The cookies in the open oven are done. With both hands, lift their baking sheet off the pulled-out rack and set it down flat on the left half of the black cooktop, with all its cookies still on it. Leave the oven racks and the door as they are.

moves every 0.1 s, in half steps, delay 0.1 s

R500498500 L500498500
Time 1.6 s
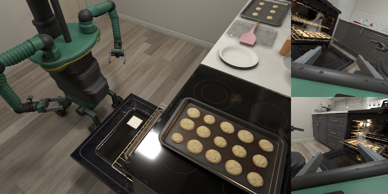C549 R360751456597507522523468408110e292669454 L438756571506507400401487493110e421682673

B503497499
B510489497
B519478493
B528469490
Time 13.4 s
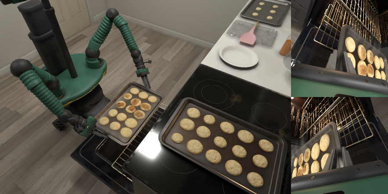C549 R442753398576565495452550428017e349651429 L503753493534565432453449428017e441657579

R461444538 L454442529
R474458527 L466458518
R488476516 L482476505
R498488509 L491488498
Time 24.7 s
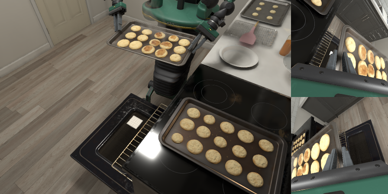C549 R459653517502566425423549541017e495552607 L560653465437566459423450539017e620553547

B504523482
B503516487
B502509492
hold
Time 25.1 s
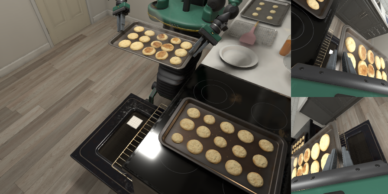C549 R462653517498566425426549545017e504552605 L560653458434566463425450544017e625553537

hold
hold
hold
hold
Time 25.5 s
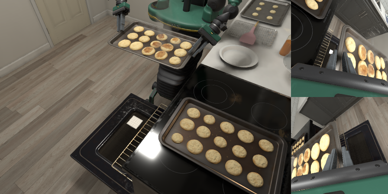C549 R461653517498566424426550546017e504552605 L559653458435566463425451544017e625553536

R503494503500500500500 L504496501500500500500
Re492502506 L503494503
Re486504517
R500494503e483506522 L500492503
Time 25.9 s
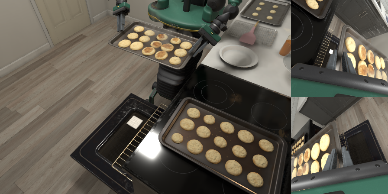C549 R462653517498566425426550546017e504552605 L559653458435566463425450544017e625553536

Re480506525
Re477508530
Re473512534
Re470514540
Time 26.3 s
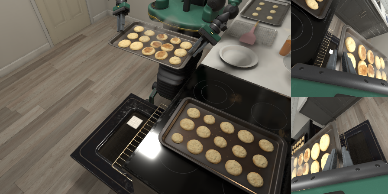C549 R462653517498566425426550546017e500553611 L559653458435566463425450544017e625553536

Re467518540
R511494496e474516530 L512494495
R530494484 L530494484
R555494468499500502500 L553496467
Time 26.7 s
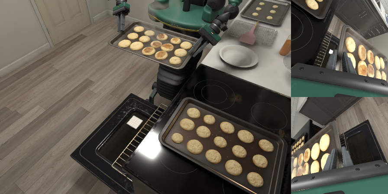C549 R462653517498566425426550546017e494556619 L560653458434566463425450544017e626554536

R575496454 L573498452
R589500447e378586537 L584498443497500500500
R594500447e379594495 L588498439
R591500441 L588500439
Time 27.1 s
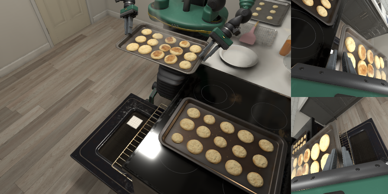C549 R476653507497566425426549547018e479566625 L574653448434566464426450544017e632557531

R594506441 L591506439
R595510442500500500500 L591510439
R595512442 L591512439
R594516444 L589514440496500499500
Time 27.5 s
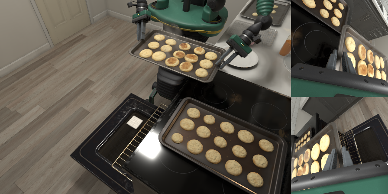C549 R495655494496565424427550547017e464578609 L592656435434566465426450545017e640564523

R590520446 L587516440e541556456
R589524447 L583520442
R587528449 L583524442
R586530447500500500500 L580528442497500500500
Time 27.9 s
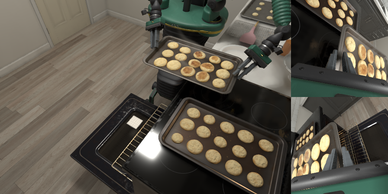C549 R515660481496565424427550547017e466583582 L612661422434566465426450545017e648576513

R586532447 L580528442
R580534451 L574530445
R572536457 L566534452
R556532469 L552530465
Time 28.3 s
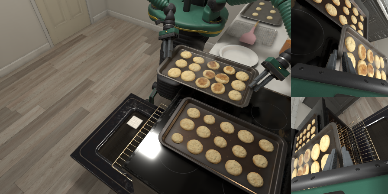C549 R533668469496565424427550547017e476591559 L630669409434566466426450545017e653593502

R538526480 L533522478
R521512492 L515508489
R507500501
L495488503496500499500
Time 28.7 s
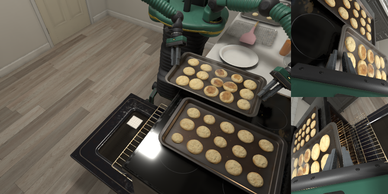C549 R542675463496565424427550547017e483598550 L639676403434566465426450545017e654607497

hold
hold
R497496503 L494492500
R497500503 L493496499
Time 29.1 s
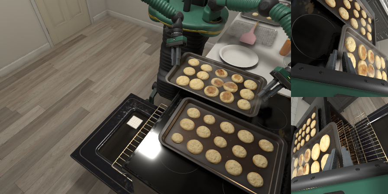C549 R542675463496565424427550547017e483598550 L639676403434567465426450545017e654607497

R497504503 L491498498
R496504505 L493496499
R496504505502500501500 L494496500
R498504506 L494496500
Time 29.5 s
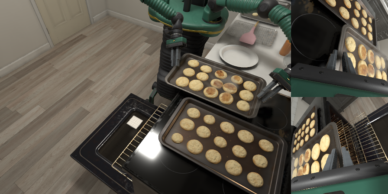C549 R542677463496565424427550547017e482599549 L639678402434567465426451546017e654609496

R498506506 L496498502
R499506504 L497498503
R499506504 L499500504
R498504506 L499500504
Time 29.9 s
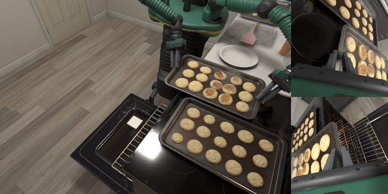C549 R542679463496565424428550547017e482600548 L638679402434566465426451546017e654610495

R498504506 L499502504
R498506506 L499502504
L500500503
R499500507
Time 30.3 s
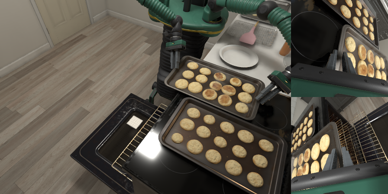C549 R542681463496565424427550547017e482602548 L638681402434566465426450546017e654611495

hold
hold
L500494503500500500511
L500492503
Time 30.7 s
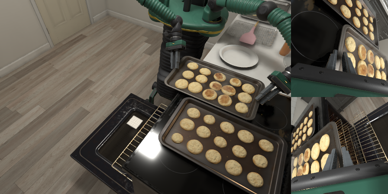C549 R542681463496565424427550547017e482602548 L638681402433566465427450546017e654612495

hold
hold
hold
hold
hold
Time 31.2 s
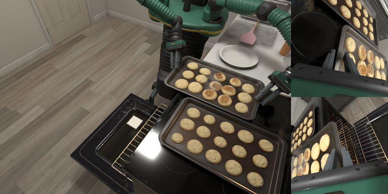C549 R542681463496565424427550547017e482602548 L638681401433566465427450546028e654612495

hold
hold
L495494506
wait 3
L510484506
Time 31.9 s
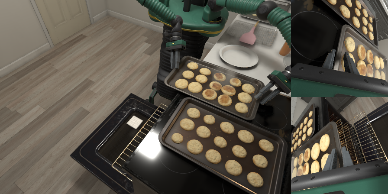C549 R542681463496565424427550547017e482602548 L638681402433566465427450546028e654612495

L523472510
L531454525
R499500502 L528438541500500500514
R508500497 L505422558
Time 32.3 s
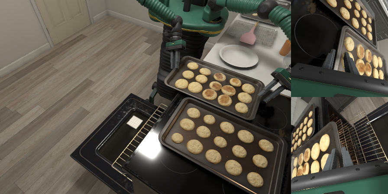C549 R542681463496565424427550547017e482602548 L642676404433566465426450546028e655609497

R520500489 L481418568500500500521e509394563
R536500481 L469420572
R545500476 L466426569500502500509
R552500471 L473440556
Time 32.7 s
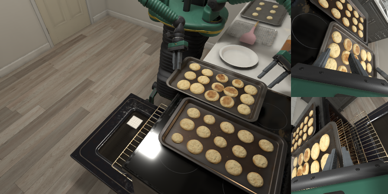C549 R546681461495565424428550548017e486603545 L640660417434566464426451546058e657588510

R556500469 L480454541
R559500466 L489474522
R557500468
R557500468 L499498502
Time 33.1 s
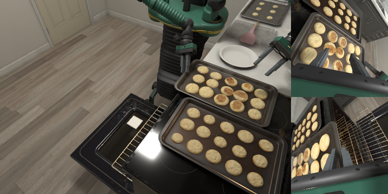C549 R557681454495565424428550548017e497606538 L636650425434566464426451546065e654576518

R557500468
R553500472
R545500476
R536500481
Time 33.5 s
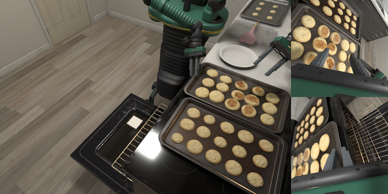C549 R568681447495565425428550548017e508610534 L636651425434566464426451546065e654577517

R525502487500498500511
R514500493
R504496498
hold
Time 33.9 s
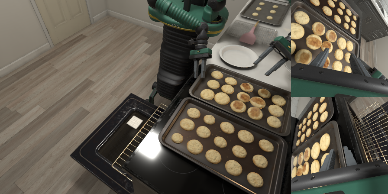C549 R574681443495565425427549548028e513611533 L636651425434566464426451546065e654577517

hold
hold
hold
L502498501
hold
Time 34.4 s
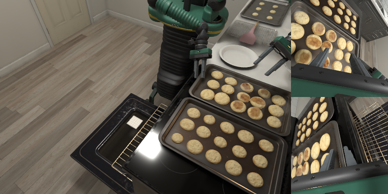C549 R574681443495566425427549548028e513611533 L636651425434566464426451546065e654577518

hold
hold
R496490510
R493478523
R494460540
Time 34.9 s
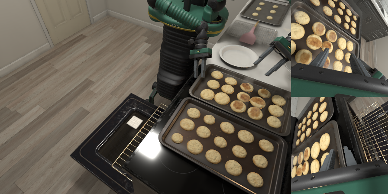C549 R574681445495566425427549547028e513611533 L636651425434566465426451546065e654577517

R497444556500500500512 L499494504
R498426560
R496416560500500500528
R495416557
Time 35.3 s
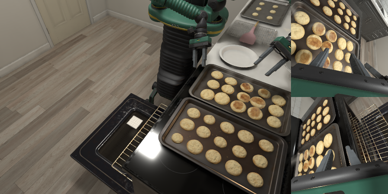C549 R573668455496565424427550547047e508602536 L636651425433566465426451546065e654577517

R495420554500500500511
R496434544
R496450531
R498472517
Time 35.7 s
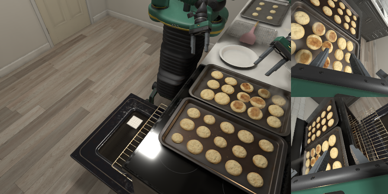C549 R572654465496565424427550546066e503591543 L636651425433566465426451546065e654577517

hold
hold
hold
hold
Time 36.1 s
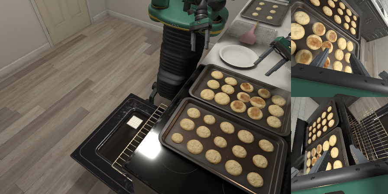C549 R572652466496565424427550547066e503589544 L636651425434566465426451546065e654577517

R499496504
R497494503
hold
R497496503
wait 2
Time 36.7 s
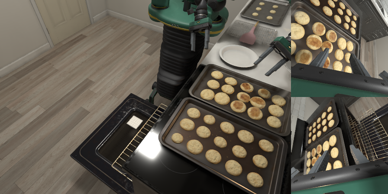C549 R572652466496565424427550547066e503589544 L636651425434566465426451546065e654577517

hold
hold
hold
hold
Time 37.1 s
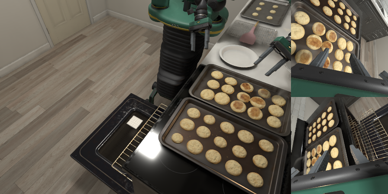C549 R572652466496565424427550547066e503589544 L636651425434566465426451546065e654577517

hold
hold
hold
hold
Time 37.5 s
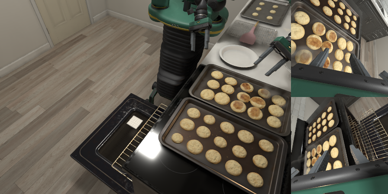C549 R572652466496565424427550547066e503589544 L636651425434566465426451546065e654577517

done
